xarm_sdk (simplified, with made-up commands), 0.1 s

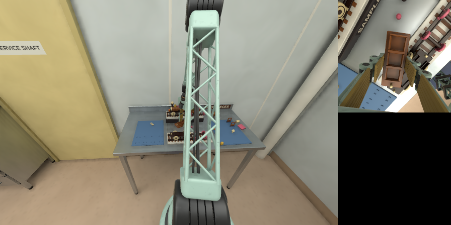R 394 -588 1030, 3 4 -100, -92 39 -1, 55. Base. Camera 31 138 1691, 48 -67 -57, -81 -58 0
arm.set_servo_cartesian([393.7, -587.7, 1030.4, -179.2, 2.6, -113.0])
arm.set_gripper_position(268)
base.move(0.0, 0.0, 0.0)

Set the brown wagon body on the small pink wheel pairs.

arm.set_servo_cartesian([340.2, -598.8, 1030.4, -180.1, 1.9, -121.5])
arm.set_gripper_position(243)
base.move(0.1, 0.1, 0.0)
